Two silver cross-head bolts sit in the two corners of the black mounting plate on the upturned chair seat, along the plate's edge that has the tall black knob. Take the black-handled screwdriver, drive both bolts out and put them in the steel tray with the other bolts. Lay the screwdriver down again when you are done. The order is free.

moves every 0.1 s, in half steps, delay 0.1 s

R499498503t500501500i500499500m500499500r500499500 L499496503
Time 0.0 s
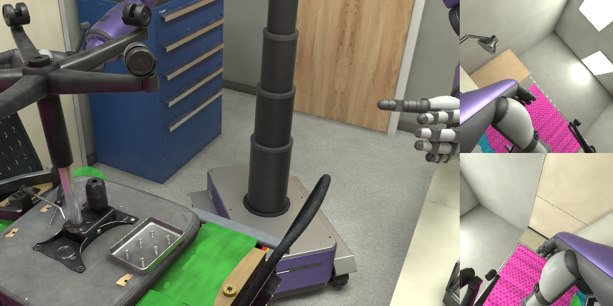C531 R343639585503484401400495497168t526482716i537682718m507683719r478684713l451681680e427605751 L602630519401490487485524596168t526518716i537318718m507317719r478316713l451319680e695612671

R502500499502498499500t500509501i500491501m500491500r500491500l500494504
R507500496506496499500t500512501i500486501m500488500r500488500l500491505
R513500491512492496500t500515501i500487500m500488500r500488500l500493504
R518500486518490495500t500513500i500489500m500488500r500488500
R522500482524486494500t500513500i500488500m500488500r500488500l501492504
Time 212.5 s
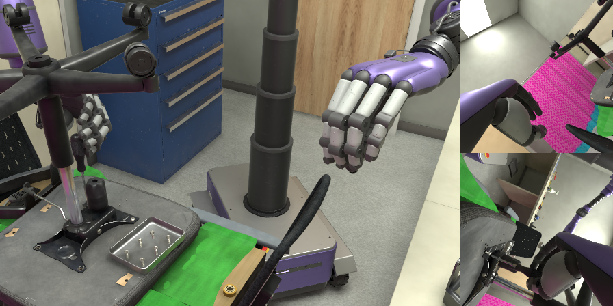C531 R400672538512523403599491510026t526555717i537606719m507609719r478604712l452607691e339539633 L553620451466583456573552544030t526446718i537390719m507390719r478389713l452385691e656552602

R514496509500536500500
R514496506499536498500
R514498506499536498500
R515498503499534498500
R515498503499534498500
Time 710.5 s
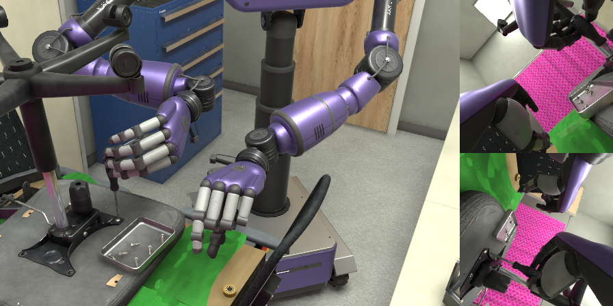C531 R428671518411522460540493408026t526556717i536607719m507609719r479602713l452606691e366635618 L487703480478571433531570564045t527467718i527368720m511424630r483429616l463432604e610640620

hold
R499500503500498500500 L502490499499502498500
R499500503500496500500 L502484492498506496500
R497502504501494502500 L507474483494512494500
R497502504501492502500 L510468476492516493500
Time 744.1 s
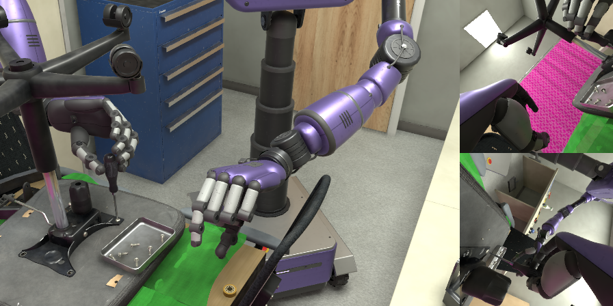C531 R424672519535522409594494535026t527556718i537607719m507609719r479602713l452606691e343544619 L490689467468566432553572545045t527467718i527368720m511424630r483429616l463432604e618628610

R517496511497548499500
R517496511499546498500
R518498508501546497500
R519498506501546497500
R518496504499546498500
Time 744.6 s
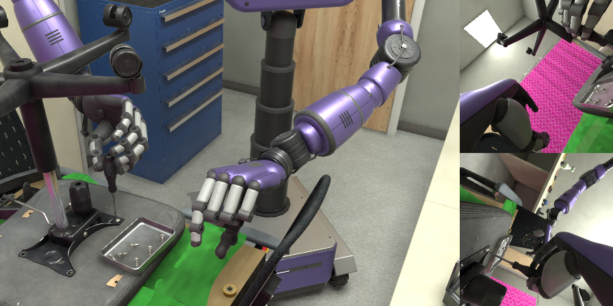C531 R425672519489521403599494487026t527556718i537607719m507609719r479602713l452606691e341552622 L490689467468566432553572545045t527467718i527368720m511424630r483429616l463432604e618629610

R517496502499546498500
R516498500499546498500
R517498498497544499500
R517498498497542499500
R514498497497542499500
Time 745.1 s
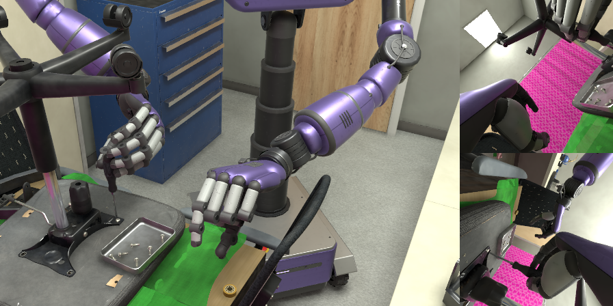C531 R426672519447521418584494445026t527556718i537607719m507609719r479602713l452606691e343583620 L490689467468566432553572545045t527467718i527368720m511424630r483429616l463432604e618628610

R513496495497540499500
R511498494498540501500
R511498494498540501500
R511500494497538499500
R509502495497530499500
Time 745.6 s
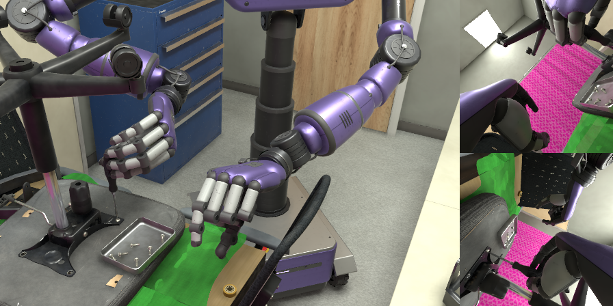C531 R427672519420522444556495417026t527556718i537607719m507609719r479602713l452606691e356619616 L490689467468566432553572545045t527467718i527368720m511424630r483429616l463432604e618628610

R504502498
R501502502e523522488
Re512506489
hold
hold
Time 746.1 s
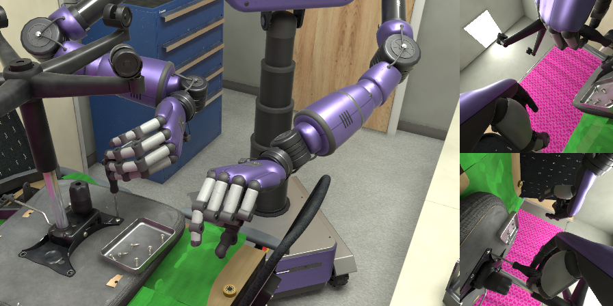C531 R427673519415521452548494412026t527556718i537607719m507609719r479602713l452606691e360624614 L490689467468566432553572545045t527467718i527368720m511424630r483429616l463432604e618628610

R497498504500500500500
hold
hold
R499498503
hold
hold
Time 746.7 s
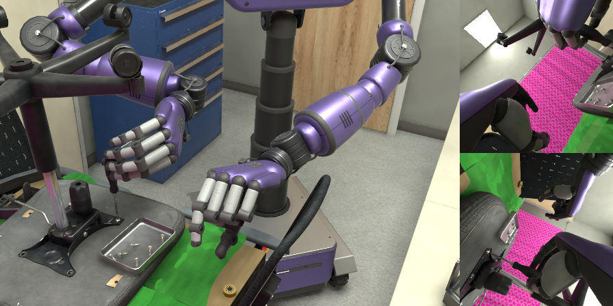C531 R427673519415521452548494412026t527556718i537607719m507609719r479602713l452606691e360624615 L490689467468566432553572545045t527467718i527368720m511424630r483429616l463432604e618629610

R499502503
R499506503
hold
R501500502
hold
